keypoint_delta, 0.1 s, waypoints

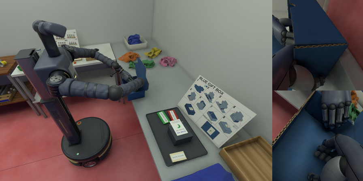R -17 850 945, 3 100 2, -24 -1 97, 39, tips 15 19 124, 21 73 125, 4 73 125, -13 74 122, -27 77 109. L -60 843 1094, 64 74 23, -36 1 93, 10, tips 14 -34 124, 21 -59 125, 4 -60 125, -12 -59 122, -27 -60 110. Base. Camera 867, -1 66 75, 100 2 0

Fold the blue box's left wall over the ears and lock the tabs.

R501513499496500505498500496t500503500i500499501m500500500r500500500l500500500 L508499505473509535496515470t501522500i500479500m500484500r500484500l499481500 B500500500
